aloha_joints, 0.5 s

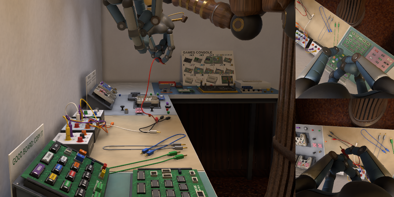R joints 51 111 -79 131 119 -96 34, 441 -190 292, -15 -18 -97, 68 70 -23, 0, tips 0 20 148, 15 0 176, 0 -24 107, -12 0 176. L joints 74 108 -79 104 132 -97 22, 542 365 367, -23 -29 -93, -95 25 15, 0, tips 0 -20 148, 20 0 179, 0 24 107, -20 0 179. Torso joints 301. Base. Camera 581 1174 383, -6 -98 -18, -100 6 0
[1.291, 1.888, -1.378, 1.816, 2.306, -1.695, 0.383, 0.00, 0.000, -0.020, 0.148, 0.020, 0.000, 0.179, 0.000, 0.024, 0.107, -0.020, 0.000, 0.179, 0.898, 1.932, -1.384, 2.281, 2.083, -1.673, 0.599, 0.00, 0.000, 0.020, 0.148, 0.015, 0.000, 0.176, 0.000, -0.024, 0.107, -0.012, 0.000, 0.176, 0.301, 0.000, 0.000, 0.000]

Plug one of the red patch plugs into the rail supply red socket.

[1.291, 1.889, -1.379, 1.816, 2.305, -1.695, 0.383, 0.00, 0.000, -0.026, 0.143, 0.020, 0.000, 0.179, 0.000, 0.026, 0.113, -0.020, 0.000, 0.178, 0.935, 1.926, -1.155, 2.327, 2.128, -1.630, 0.929, 0.00, 0.000, 0.026, 0.141, 0.004, 0.000, 0.169, 0.000, -0.026, 0.113, -0.001, 0.000, 0.169, 0.301, 0.000, 0.000, 0.000]
